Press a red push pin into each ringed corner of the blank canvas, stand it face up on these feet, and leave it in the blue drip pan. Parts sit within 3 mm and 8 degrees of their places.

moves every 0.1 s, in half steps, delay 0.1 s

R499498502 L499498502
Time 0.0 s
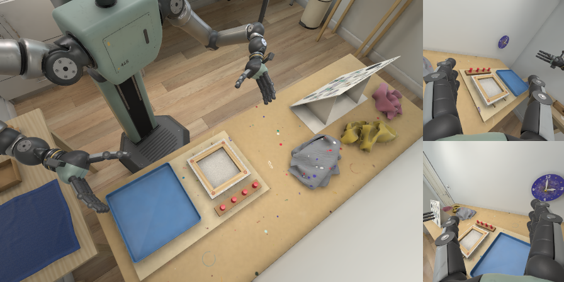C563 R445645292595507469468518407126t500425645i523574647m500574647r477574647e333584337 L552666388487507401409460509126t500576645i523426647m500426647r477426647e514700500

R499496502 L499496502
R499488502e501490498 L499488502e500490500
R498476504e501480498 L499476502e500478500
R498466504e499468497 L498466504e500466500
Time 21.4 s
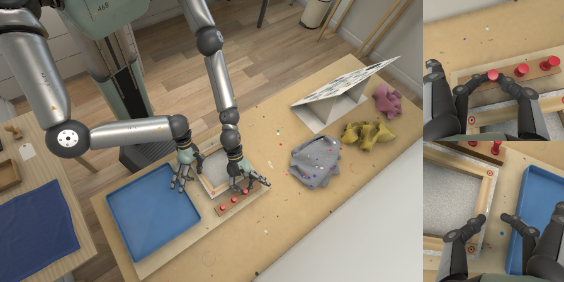C563 R498716321527583451438476426026t500477645i523603629m500521647r477603629e418628315 L546718306531572437406514470006t500513644i523407637m500489646r477407637e507638422

L507458538499514502500t500474485i500502501m500540472r500502501e550502558
L511474553499520502500
L513490557500522500500
L510498546500518500500
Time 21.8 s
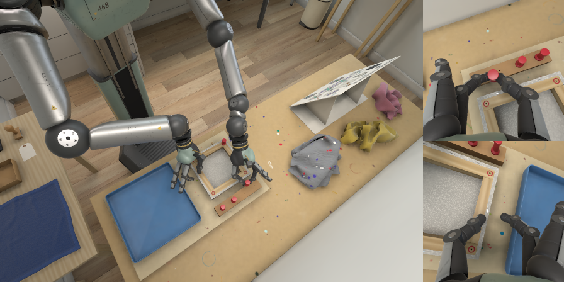C563 R498716321527583451438476426026t500477645i523603629m500521647r477603629e418628315 L548711315523572434403514481006t500513644i523415642m500489645r477415642e517640435

L505500531500512500500
L502500519500508500500
L501498512
hold
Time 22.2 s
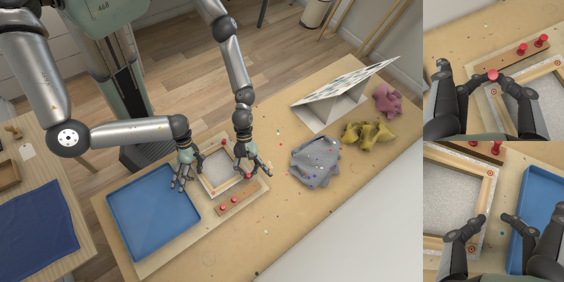C563 R498716321527583451438476426026t500477645i523603629m500521647r477603629e418628315 L549711320518572432402514489006t500513644i523416643m500489645r477416643e521641443

hold
hold
L496502518499500502500
L496506533500500504500
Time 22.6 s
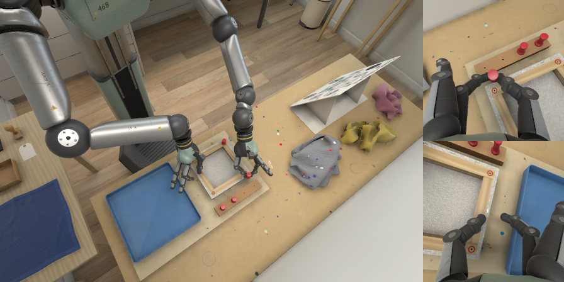C563 R498716321527583451438476426026t500477645i523603629m500521647r477603629e418628315 L550711321518572432402514489006t500513644i523416643m500489645r477416643e521641443

L497508536
L497508530501500503500
L498510519
L499508506
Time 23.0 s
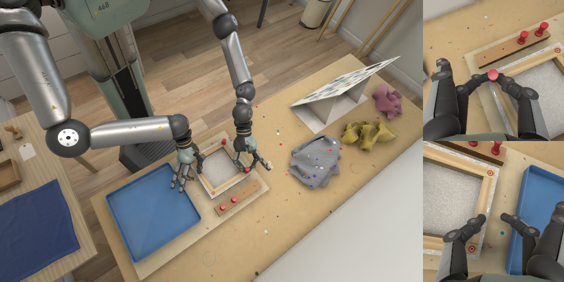C563 R498716322527583451438476426026t500477645i523603629m500521647r477603629e418628315 L549714328516573433401511489006t500513644i523416643m500489645r477416643e522642450

L498508499
L497508501
L498510504
L497514505
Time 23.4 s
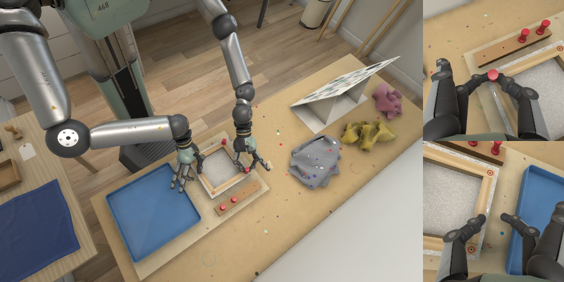C563 R498716321527583451438476426026t500477645i523603629m500521647r477603629e418628315 L549715328516572433401511489006t500513644i523416643m500489645r477416643e522643449

L497514505
hold
hold
L498500504e507492494
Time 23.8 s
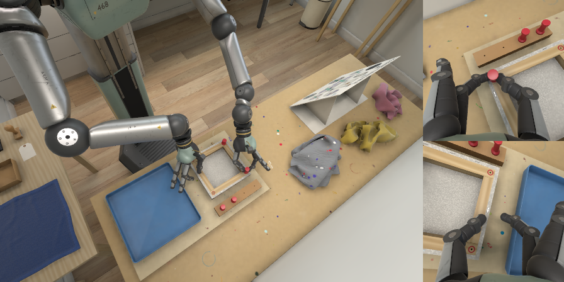C563 R498715322527583451438476426026t500477645i523603629m500521647r477603629e419628315 L549715328516572432401511489006t500512643i523416643m500488645r477416643e521643449

L499488502t500473485i500496497m500541471r500496497
L500482485
L502480472
L501486474
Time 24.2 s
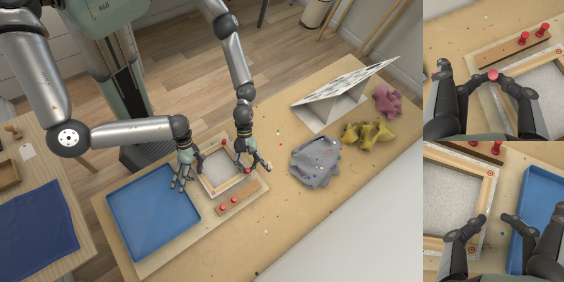C563 R498716321526583451438476426026t500477645i523603629m500521647r477603629e419628315 L549713325516572433401511489006t500513644i523416643m500489645r477416643e523642448

L500492480
L501494487t500474485m500540472
L501496494
L499498497
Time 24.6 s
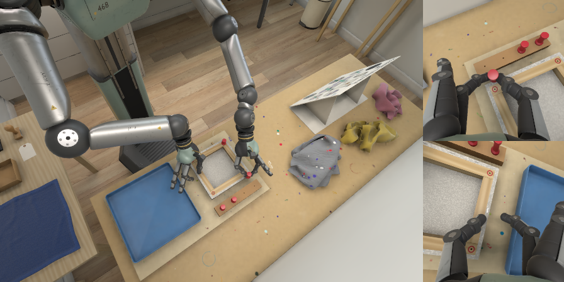C563 R498716321527583451438476426026t500477645i523603629m500521647r477603629e418628315 L550712321516573433401511489006t500513644i523416643m500489645r477416643e522640443

hold
hold
hold
L494500517
L493502530
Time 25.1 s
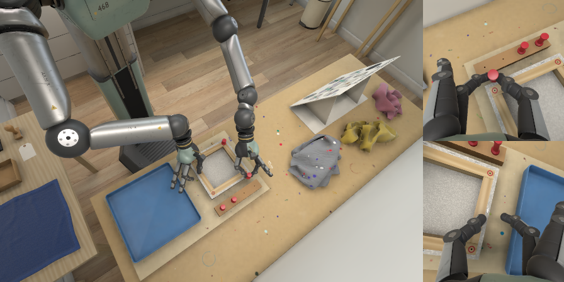C563 R498716321527583451438476426026t500477645i523603629m500521647r477603629e418628315 L550712321516573433401511489006t500513644i523416643m500489645r477416643e522640442

L492506532
L495506524
L496508514
L497506505
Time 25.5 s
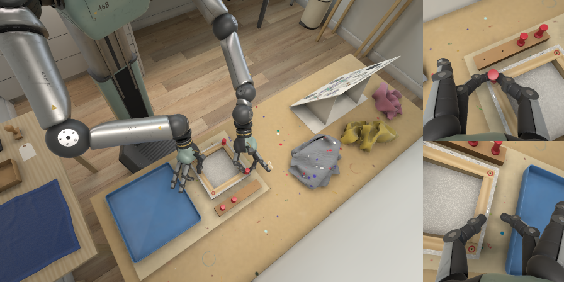C563 R498716322527583451438476426026t500477645i523603629m500521647r477603629e418628315 L549714327516573433401511489006t500513644i523416643m500489645r477416643e522642449

L497508501
L499508502
L498510504
L498512504
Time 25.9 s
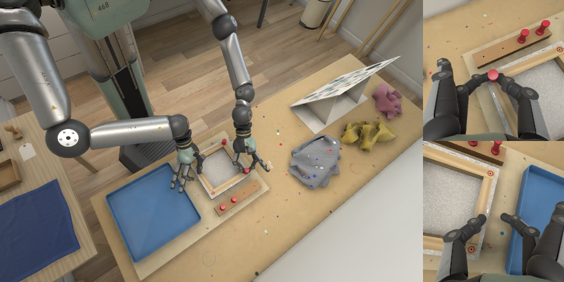C563 R498716321526583451438476426026t500477645i523603629m500521647r477603629e418628315 L549715327516572433401511489006t500513644i523416643m500489645r477416643e522642449

hold
hold
hold
R499500502 L498510504502500501500
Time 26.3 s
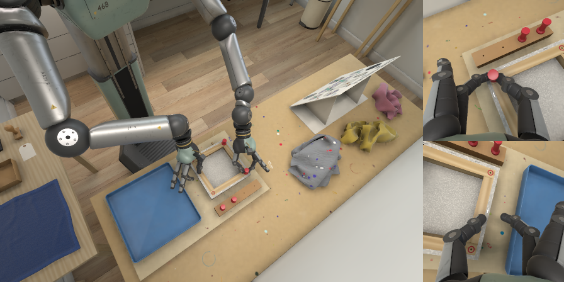C563 R498716322527583451438476426026t500477645i523603629m500521647r477603629e419628315 L549716327516572433401511489006t500513644i523416643m500489645r477416643e521643448

R499502502 L497518505504500502500
R497504501 L497522507
R498504499 L496524509
R498506499499500502500 L496528509504502502500t500474485m500541471
